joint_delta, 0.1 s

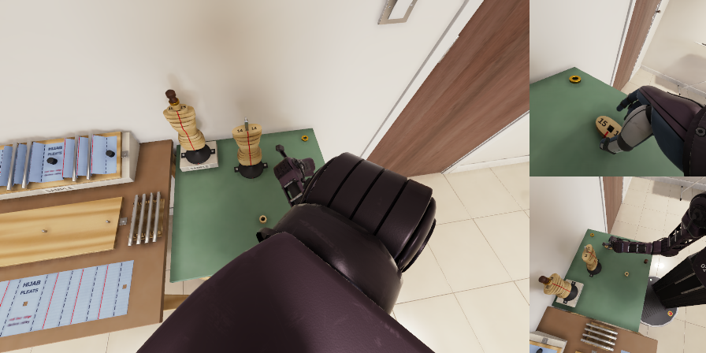R joints -12 6 30 94 -31 -70 110, 275 -469 35, 36 -23 -91, -54 -84 0, 36, tips 12 6 105, 13 72 105, 5 37 62, -8 33 55, -18 33 50. Torso joints 766. Base. Head -49 61. Camera 93 -52 730, 32 -37 -87, -76 -65 0

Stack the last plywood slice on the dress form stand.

R502502500496500501500499t500500500i500500500m500499499r500500500l501500499 B500500500 E501500
